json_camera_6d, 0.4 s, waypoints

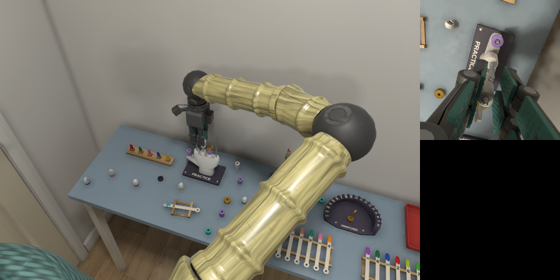R -39 -9 1164, 0 67 74, 34 -70 63, 18. Base. Camera 1824, 0 -68 -74
{"arm": {"position": [-0.039, -0.009, 1.164], "rotation": [-0.942, -0.250, 0.224, 0.336, -0.696, 0.635], "gripper": 0.018}, "base": [0.000, 0.000, 0.000]}

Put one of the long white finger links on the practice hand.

{"arm": {"position": [-0.038, 0.007, 1.181], "rotation": [-0.942, -0.251, 0.224, 0.336, -0.697, 0.634], "gripper": 0.012}, "base": [0.000, 0.000, 0.000]}
